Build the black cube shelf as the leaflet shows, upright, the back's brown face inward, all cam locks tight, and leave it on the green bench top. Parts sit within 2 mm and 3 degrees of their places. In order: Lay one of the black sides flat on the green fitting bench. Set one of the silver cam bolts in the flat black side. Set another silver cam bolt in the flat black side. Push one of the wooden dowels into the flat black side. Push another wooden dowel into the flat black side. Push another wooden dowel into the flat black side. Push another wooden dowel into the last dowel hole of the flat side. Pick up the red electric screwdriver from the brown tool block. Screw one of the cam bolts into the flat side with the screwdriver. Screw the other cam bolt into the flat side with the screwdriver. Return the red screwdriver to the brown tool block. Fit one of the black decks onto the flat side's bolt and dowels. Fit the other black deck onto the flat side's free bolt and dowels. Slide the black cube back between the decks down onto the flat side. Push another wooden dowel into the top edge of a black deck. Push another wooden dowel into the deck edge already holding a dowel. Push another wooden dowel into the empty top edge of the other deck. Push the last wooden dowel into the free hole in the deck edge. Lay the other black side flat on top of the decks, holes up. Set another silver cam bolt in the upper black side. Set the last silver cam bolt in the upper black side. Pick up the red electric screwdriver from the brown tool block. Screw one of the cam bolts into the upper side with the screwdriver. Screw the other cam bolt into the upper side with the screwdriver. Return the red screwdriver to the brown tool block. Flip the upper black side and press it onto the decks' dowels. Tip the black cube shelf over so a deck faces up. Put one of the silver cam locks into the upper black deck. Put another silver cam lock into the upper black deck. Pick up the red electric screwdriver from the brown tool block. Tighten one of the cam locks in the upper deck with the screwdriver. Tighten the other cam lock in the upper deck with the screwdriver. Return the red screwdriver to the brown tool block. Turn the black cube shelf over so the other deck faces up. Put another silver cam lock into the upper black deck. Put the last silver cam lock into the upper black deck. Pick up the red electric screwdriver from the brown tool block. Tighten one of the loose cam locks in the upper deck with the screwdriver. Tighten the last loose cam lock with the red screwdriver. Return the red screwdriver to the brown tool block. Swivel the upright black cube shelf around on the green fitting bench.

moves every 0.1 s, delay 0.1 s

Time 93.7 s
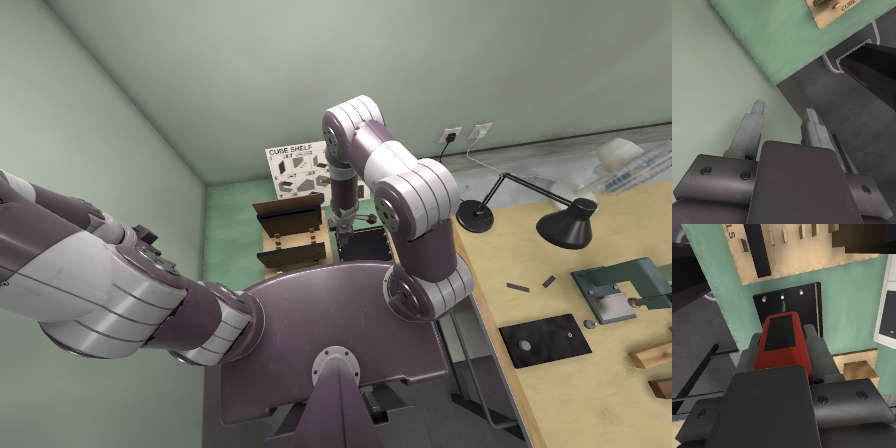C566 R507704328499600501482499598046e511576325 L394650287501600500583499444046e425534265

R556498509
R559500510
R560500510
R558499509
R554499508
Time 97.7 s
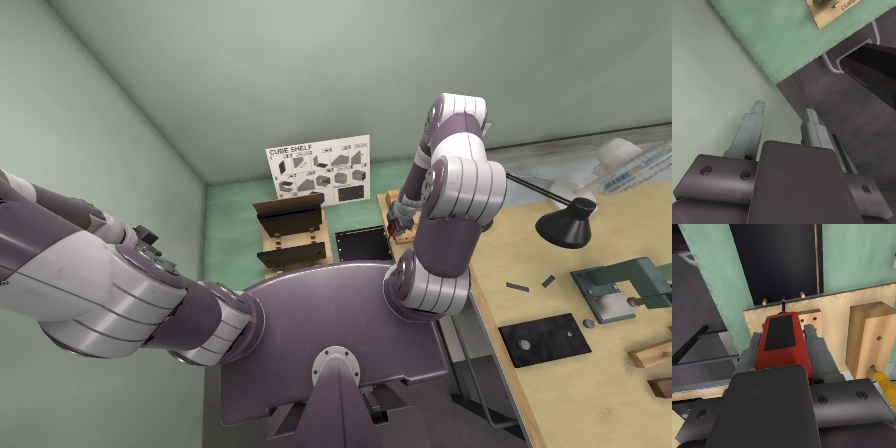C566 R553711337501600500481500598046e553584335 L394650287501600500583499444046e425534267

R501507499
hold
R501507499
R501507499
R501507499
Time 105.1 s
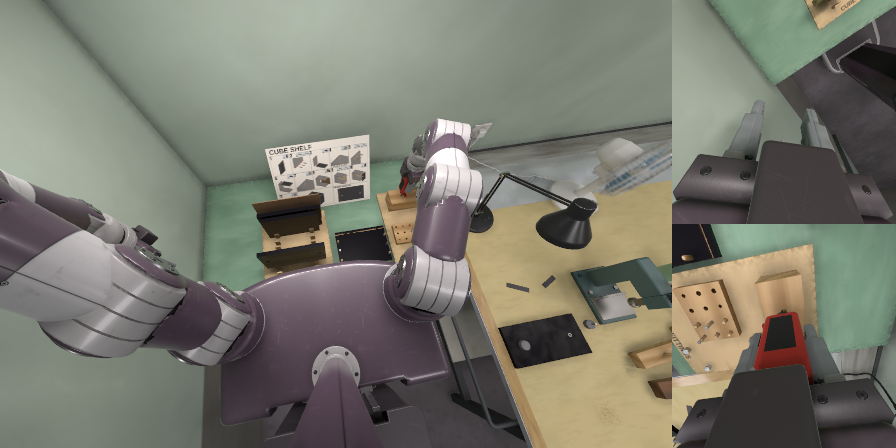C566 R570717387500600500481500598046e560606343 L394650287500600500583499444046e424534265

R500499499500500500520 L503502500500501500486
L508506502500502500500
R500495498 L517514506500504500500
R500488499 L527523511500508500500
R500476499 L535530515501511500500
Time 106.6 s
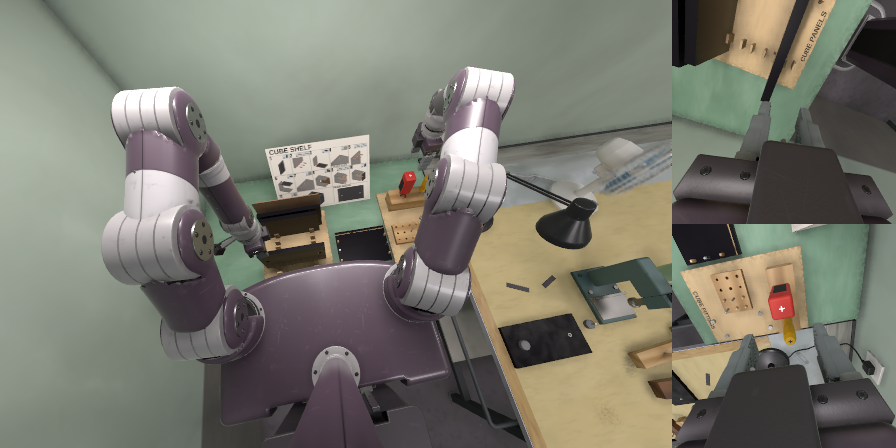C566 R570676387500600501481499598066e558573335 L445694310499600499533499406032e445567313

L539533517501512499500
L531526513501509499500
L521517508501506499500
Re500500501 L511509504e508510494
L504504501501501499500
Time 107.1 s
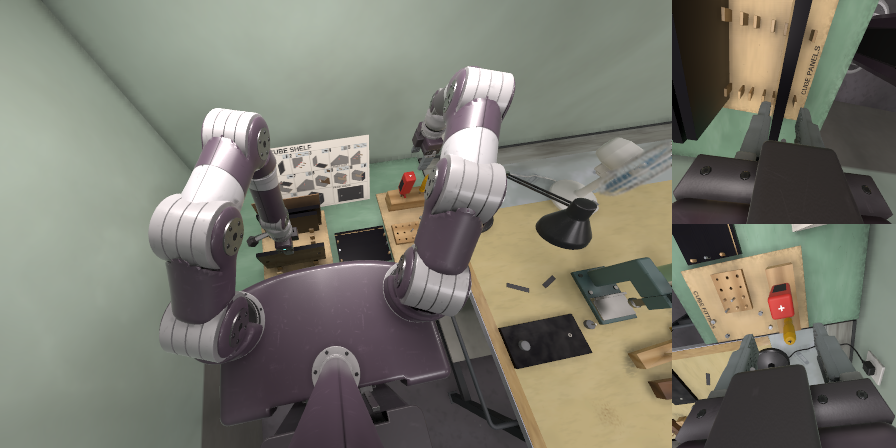C566 R570676387500600500481500598066e557573335 L459706316499600499520499402032e459579316

L500500500501501499500
R499498499
hold
hold
hold
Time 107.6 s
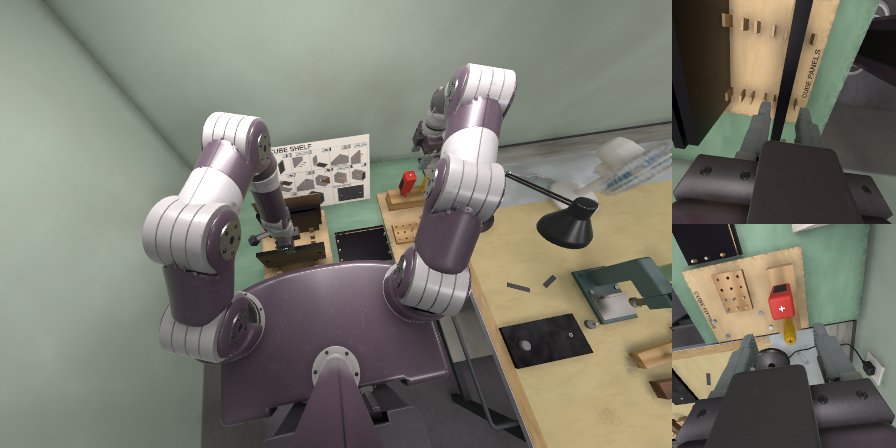C566 R570675387500600500481500598066e558572335 L459706316500600500519500402032e459579316

hold
R498498498 L498500498
L497500498
R498499498
L499499499
hold
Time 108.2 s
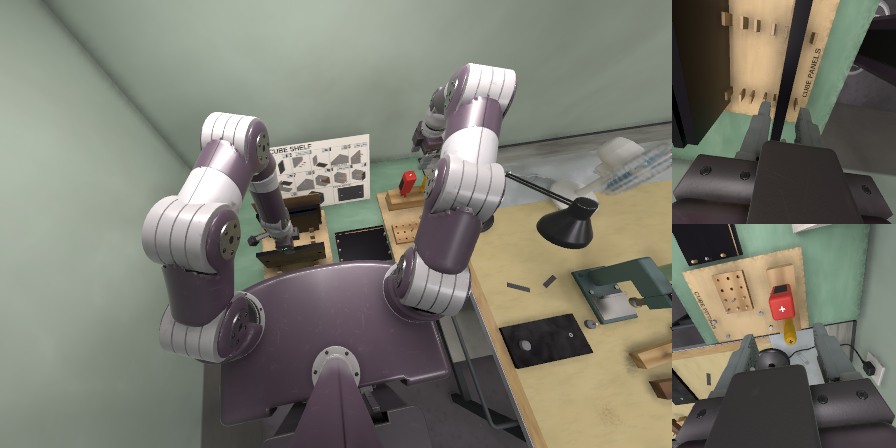C566 R570675387500600500481500598066e557572335 L459706316500600500519500402032e459579316

L499500499
L499506500
L499513500
L499521500
L499526499
L500524499
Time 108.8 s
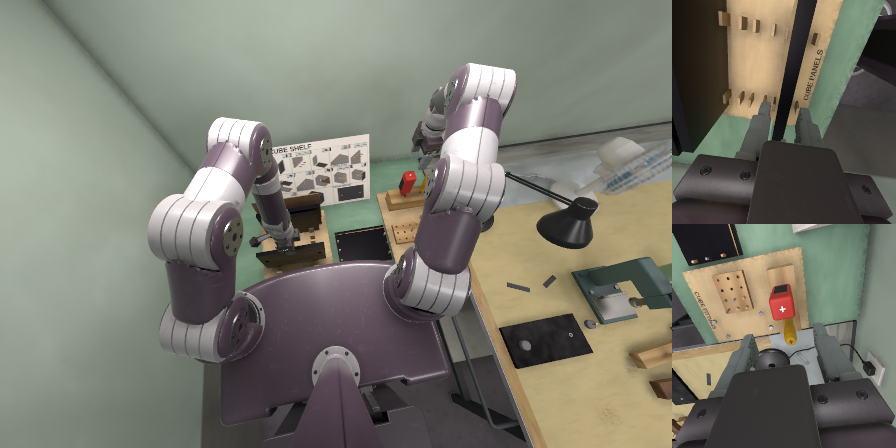C566 R570675387500600500481500598066e557572335 L459713317500600500519500402032e459587319

L500518498
L499509498
hold
hold
L499499499500500500468
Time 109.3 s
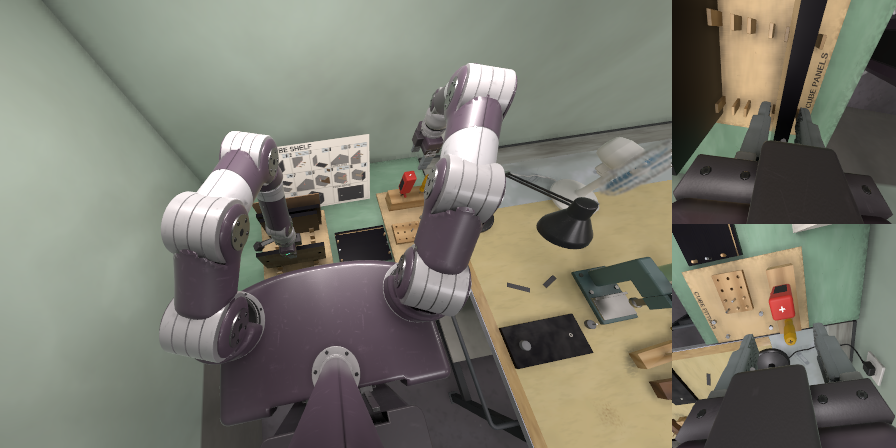C566 R570675387500600500481500598066e557572335 L459719317500600500519500402032e459593320

hold
hold
hold
hold
hold
L500498499
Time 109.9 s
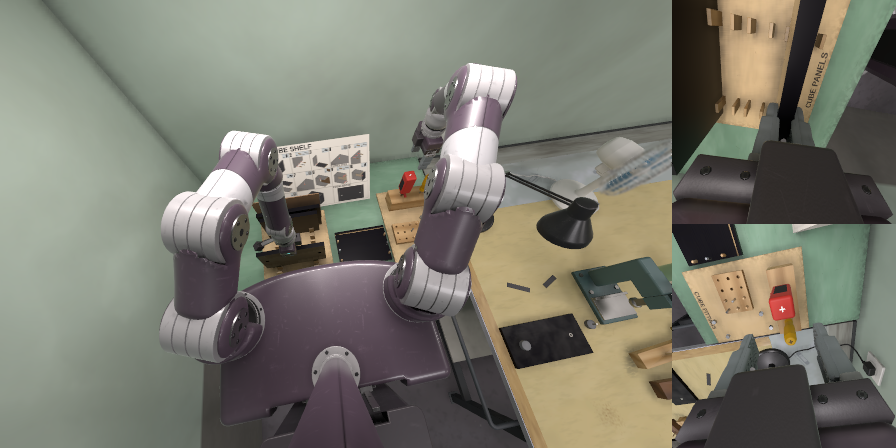C566 R570675387500600500481500598066e557572335 L459719317500600500519500402016e459593320

L500492499
L499482499
L499466499
L499450499
L499441499
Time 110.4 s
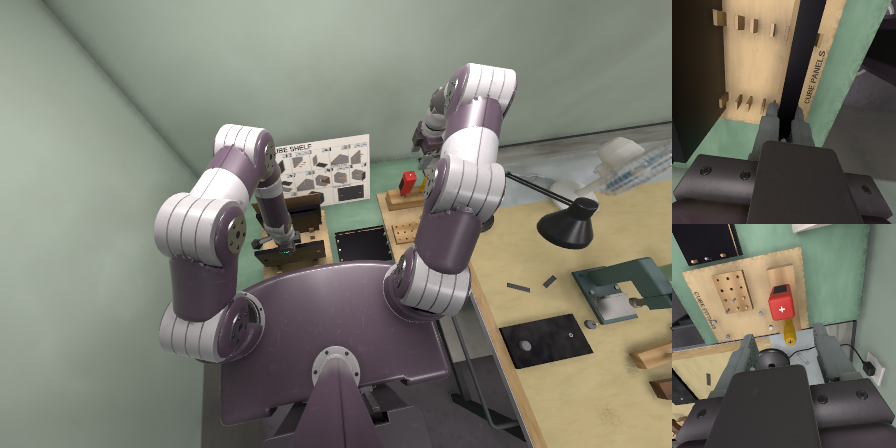C566 R570675386500600500481500598066e557572334 L459709316500600500519500402016e459579316

Re499501501 L499439499e495443476
L500441499e495447470
L500447500e494454467
L499460500
L499474500501500500500
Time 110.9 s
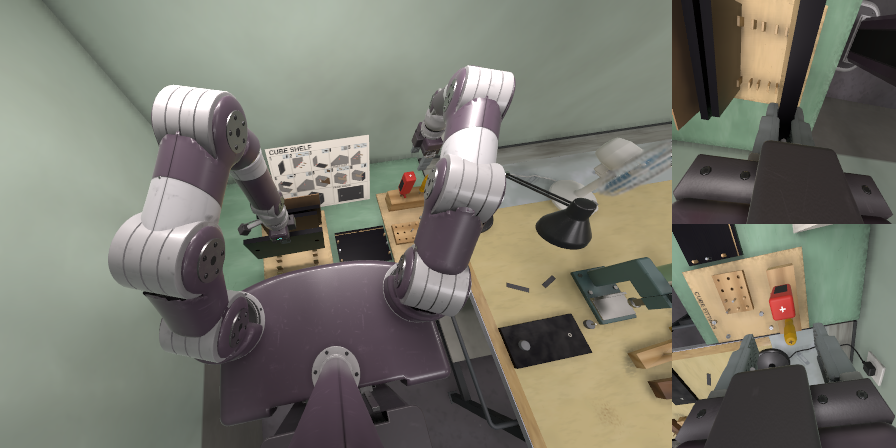C566 R570676387500600500481500598066e557573335 L459681317500600500519500402016e456555301

L499487499
hold
hold
hold
R495498497504503499478 L496493501500498500500
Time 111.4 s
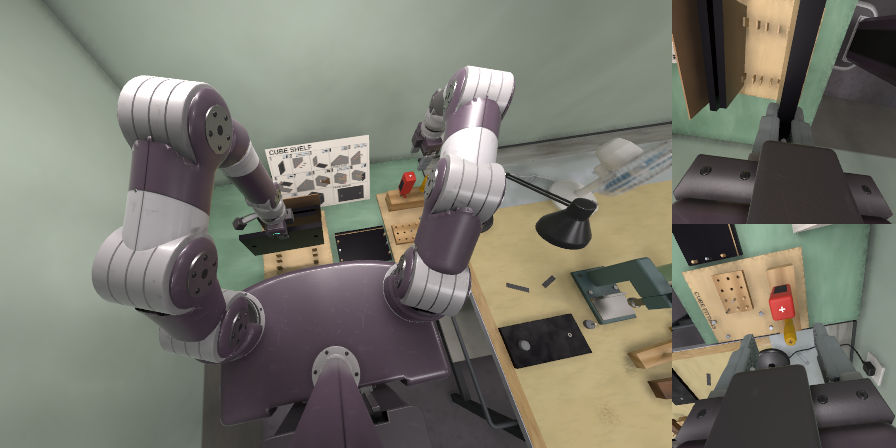C566 R570676387500600500481500598066e557573335 L459677317500600500519500402016e456552298

R488499496509508498500 L492487504500496500500
R479499494516514498500 L485478510500494500500
R472498493522518499500 L478470514500492500500
R468497493526520502500 L473463519501490500500
R467497493527521505500 L471460521501489500500
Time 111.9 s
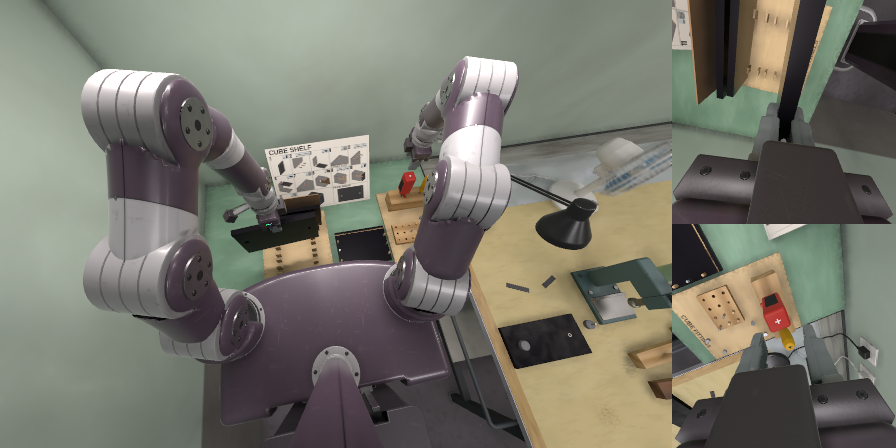C566 R561676385505597526502474597044e550564328 L452667322500600499529499404016e449545292

R469497494528520509500 L472461521501490501500
R470497494528519512500 L476466519501491501500
R469496494528516516500e485511500 L483475514501494501500e495495493
R470496494528514518500 L489483509501497500500
R470496494527510520500 L495491504
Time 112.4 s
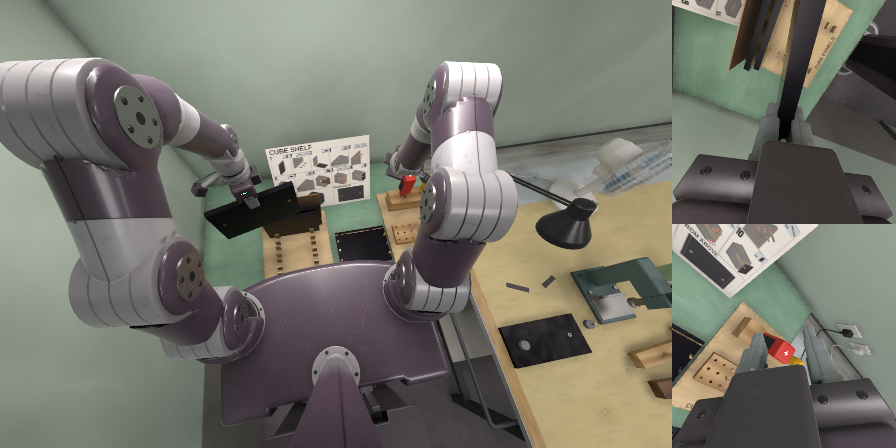C566 R545675382504574567542438566044e542566325 L441651331500600499543500410016e444540287

R469496493527505521500
R467495491526498520500
R466494490525491519500
R465495489522485519500 L500498498
R465496488518481519500
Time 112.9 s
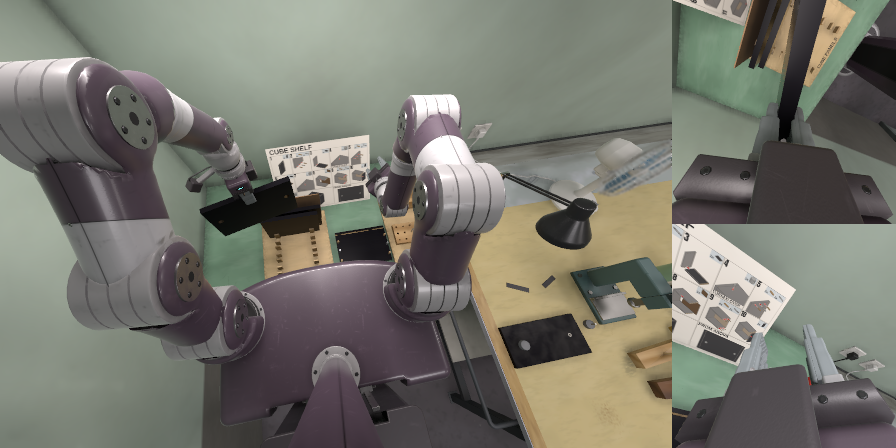C566 R528673378483535592567435537044e539586329 L440650332500600500543500410016e444540287

R465496487514477518500
R465497486510474517500
R467498485504471516500
R469499485500470514500
R470500484497469512500
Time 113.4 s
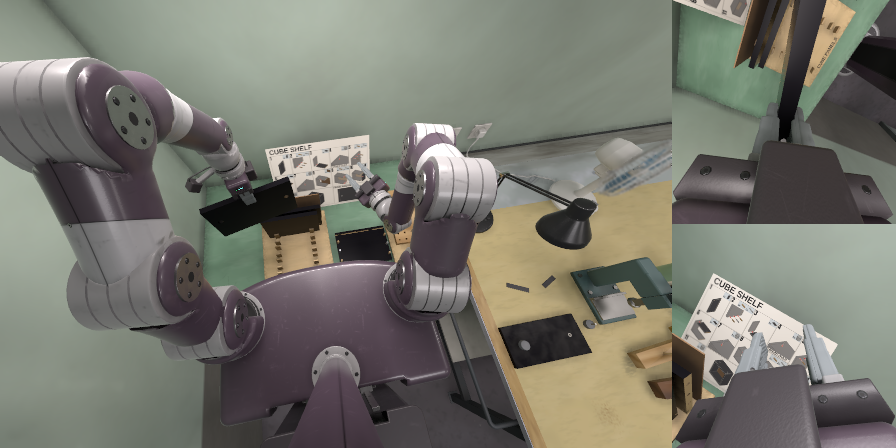C566 R510671371438508578566451557044e548599331 L440650332500600500543500410016e444540286

R472501484494469510500
R474501484492469508500
R476501484491468506500
R477501484490468504500
R478502484489468503500
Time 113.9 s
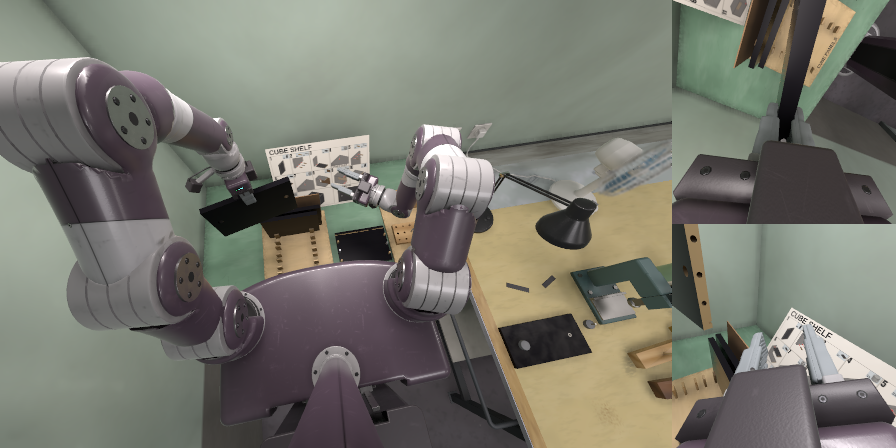C566 R495671363406501534532470590044e550602335 L440650332500600500543500410016e444540286

R478502484488468501500
R479502483489469500500
R478501483489470499500
R477501482490471498500
R473500481492475498500
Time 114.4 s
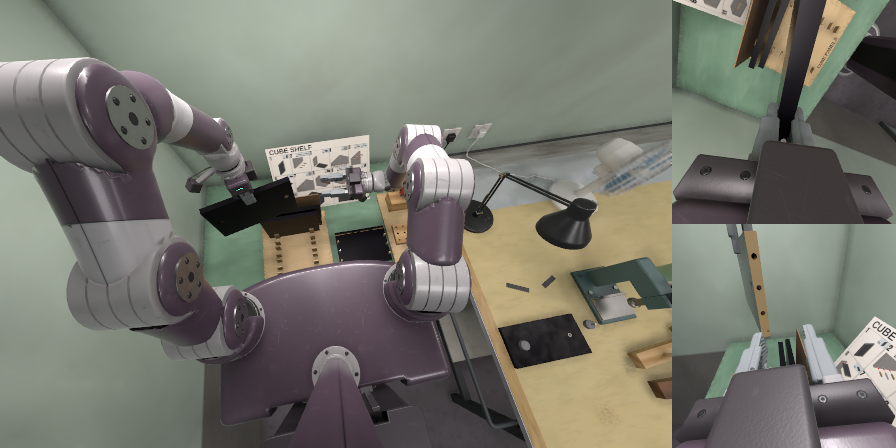C566 R484672354402501479479492597044e540608341 L440650332500600500543500410016e444540286

R469500480494481498500
R472500484497490499500
R480499488
R491499494500500500500
hold
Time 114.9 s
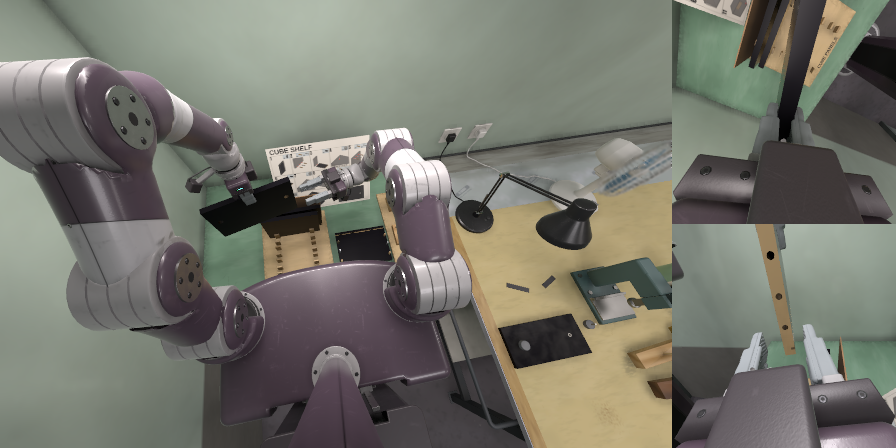C566 R471672347410500457457499590044e530610341 L440650332500600500543500410016e445540286

R501499499
hold
hold
hold
hold
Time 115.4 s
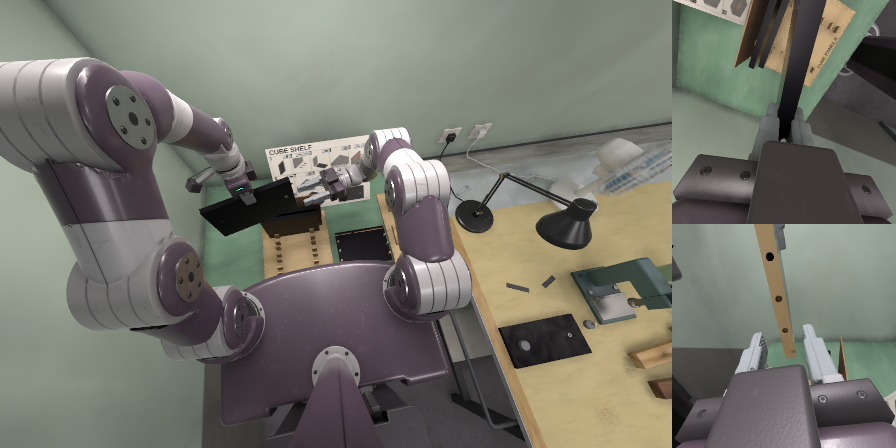C566 R471672347410500457457500590044e529610341 L440650332500600500543500410016e444540286

R501500499 L501498498
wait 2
L501498499
hold
R498499497
R493499495
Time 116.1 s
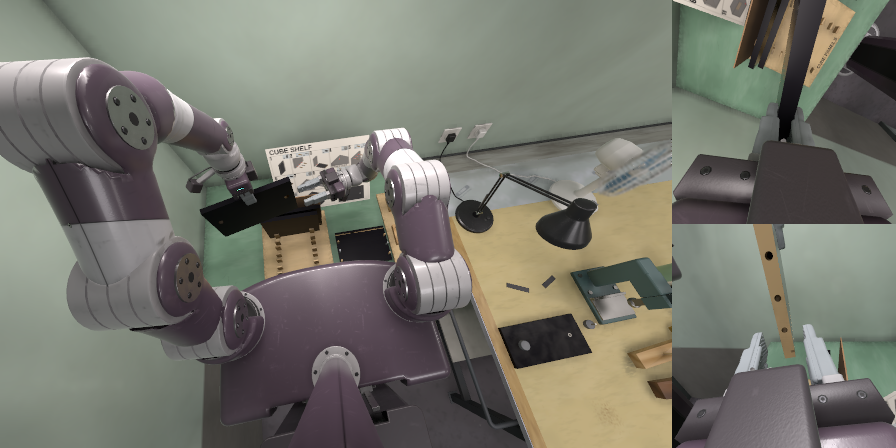C566 R471672347410500457457500590044e529611341 L440650332500600500543500410016e444540286

R486499492
R479499489
R474499487
R472499486
R472499486
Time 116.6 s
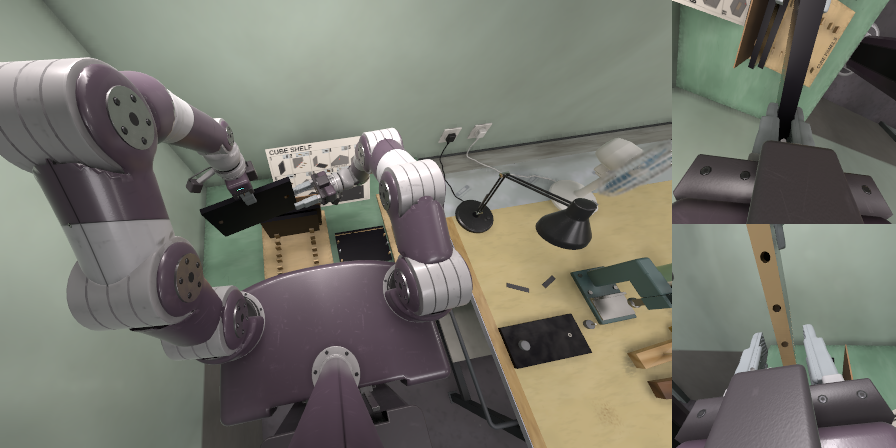C566 R461672342410500457457500590044e521610338 L440650332500600500543500410016e444540286

R472499486
R476499487
R482499490
R490499494
R497499497
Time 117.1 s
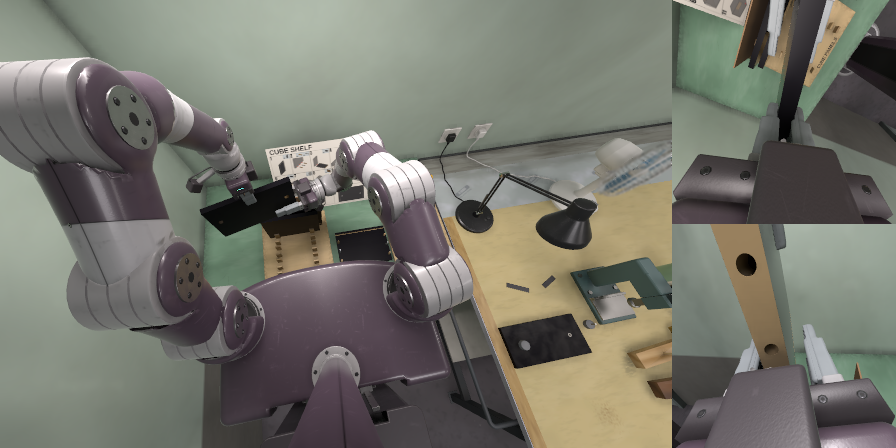C566 R448672336410501457457500590044e513609336 L440650332500600500543500410016e445540286

hold
hold
R501499499500500500460
R500499498500500500460
R500499498500500500467
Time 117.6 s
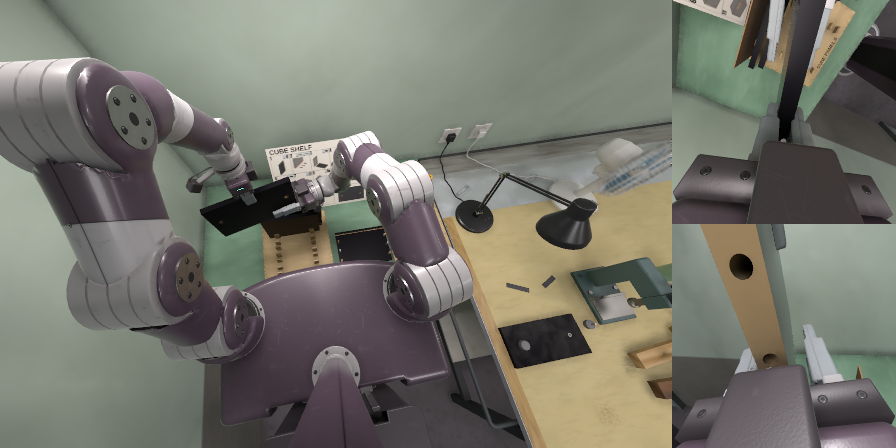C566 R448672336410501457457500590020e512609335 L440650332500600500543500410016e444540286

hold
hold
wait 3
L501499499500499500514
hold
hold
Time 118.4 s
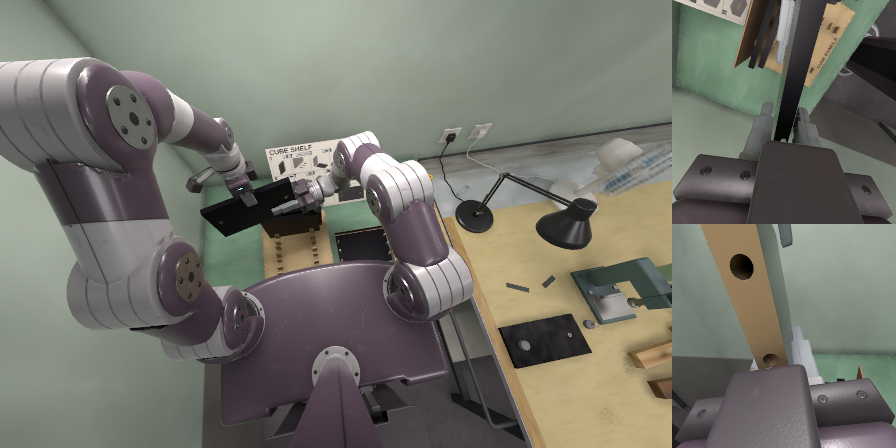C566 R448673336410502457457500590020e512609335 L440650332500600500544500410030e444540286

hold
L501497498
L501493498
R501500499 L501486498
R501504499 L500479499
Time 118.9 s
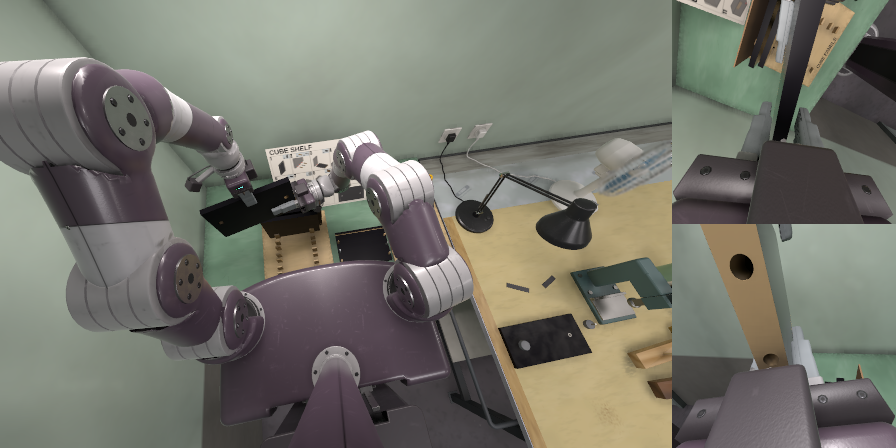C566 R448673336410501457457500590020e512609335 L440647331500600500544500410030e445539284

R501507499 L500478499
R501508499 L501483499
R501505499 L501489499
hold
R500499499
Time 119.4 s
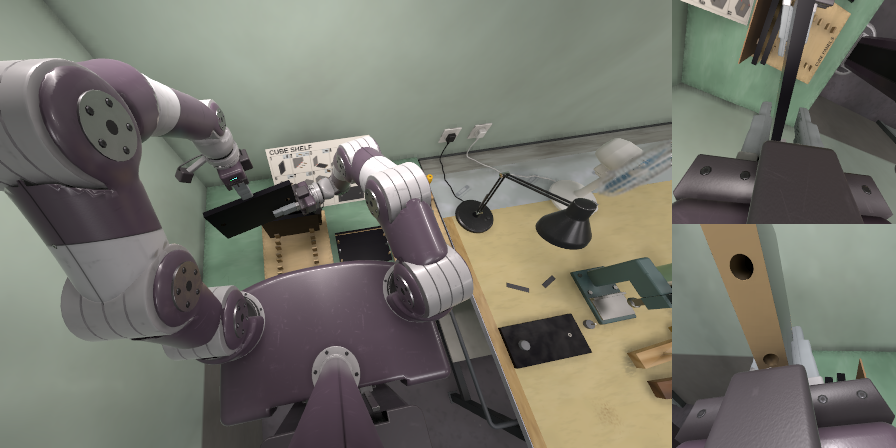C566 R448676336410501457457500590020e512613335 L440640332500600500544500410030e445536280

hold
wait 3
R502497499 L502499499
hold
hold
hold
